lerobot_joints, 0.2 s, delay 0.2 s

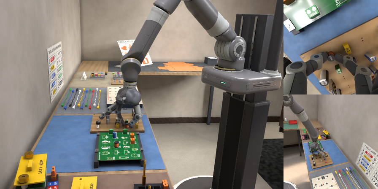R joints 2 43 -8 110 0 30 28, 570 -79 26, 3 -3 -100, 65 -76 4, 15, tips 0 -19 176, 30 123 158, 0 19 178, -30 124 158. Torso joints 802. Base. Camera 1043 994 518, -43 -85 -29, -90 44 3
{"j1.pos": 1.7, "j2.pos": 42.6, "j3.pos": -7.5, "j4.pos": 110.1, "j5.pos": 0.3, "j6.pos": 30.0, "j7.pos": 27.6, "grip.pos": 10, "thumb_x.pos": 0.0, "thumb_y.pos": -19.4, "thumb_z.pos": 176.1, "index_x.pos": 30.3, "index_y.pos": 123.4, "index_z.pos": 158.0, "middle_x.pos": 0.0, "middle_y.pos": 19.0, "middle_z.pos": 177.7, "ring_x.pos": -30.3, "ring_y.pos": 123.7, "ring_z.pos": 157.9, "t1.pos": 801.6, "forward.pos": 0.0, "left.pos": 0.0, "turn_left.pos": 0.0}

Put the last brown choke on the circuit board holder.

{"j1.pos": 0.9, "j2.pos": 39.1, "j3.pos": -8.4, "j4.pos": 110.7, "j5.pos": -1.0, "j6.pos": 33.5, "j7.pos": 27.1, "grip.pos": 0, "thumb_x.pos": 0.0, "thumb_y.pos": -14.5, "thumb_z.pos": 174.3, "index_x.pos": 30.3, "index_y.pos": 110.3, "index_z.pos": 168.3, "middle_x.pos": 0.0, "middle_y.pos": 13.1, "middle_z.pos": 176.1, "ring_x.pos": -30.3, "ring_y.pos": 112.0, "ring_z.pos": 167.3, "t1.pos": 801.6, "forward.pos": 0.0, "left.pos": 0.0, "turn_left.pos": 0.0}
